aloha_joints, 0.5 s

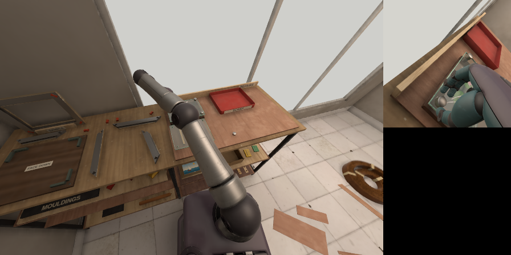R joints -29 67 21 24 -56 97 99, 686 275 76, 0 0 -100, 44 -90 0, 25, tips 15 27 124, 24 67 125, 6 68 125, -10 40 66, -21 39 59. Torso joints 592. Base. Camera 20 152 613, 64 -3 -77, -5 -100 0
[-0.504, 1.169, 0.368, 0.425, -0.973, 1.689, 1.726, 0.27, 0.015, 0.027, 0.124, 0.024, 0.067, 0.125, 0.006, 0.068, 0.125, -0.010, 0.040, 0.066, -0.021, 0.039, 0.059, 0.592, 0.000, 0.000, 0.000]

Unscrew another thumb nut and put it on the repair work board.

[-0.500, 1.173, 0.365, 0.446, -0.969, 1.670, 1.743, 0.13, 0.015, 0.033, 0.124, 0.024, 0.060, 0.125, 0.006, 0.061, 0.125, -0.010, 0.040, 0.066, -0.021, 0.039, 0.060, 0.592, 0.000, 0.000, 0.000]
